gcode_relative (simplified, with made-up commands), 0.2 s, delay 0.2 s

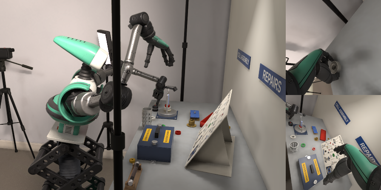R 435 -244 423, 0 -1 -100, 91 42 0, 96, tips 15 -12 123, 21 106 124, 4 106 125, -13 107 122, -28 104 102. L 545 436 16, -26 7 -96, -26 -97 0, 25, tips 15 -20 124, 16 -74 125, 6 -45 65, -10 -42 57, -22 -41 52. Base. Camera 253 -1455 629, 9 96 -28, 100 -9 1

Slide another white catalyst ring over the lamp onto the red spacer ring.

T2 G91 G1 X0.3 Y0.2 Z0.7 A0.0 B0.0 C-0.2 S26.5
T2 M100 (thumb) -0.1 3.9 0.2
T2 M100 (index) -0.1 -3.9 0.2
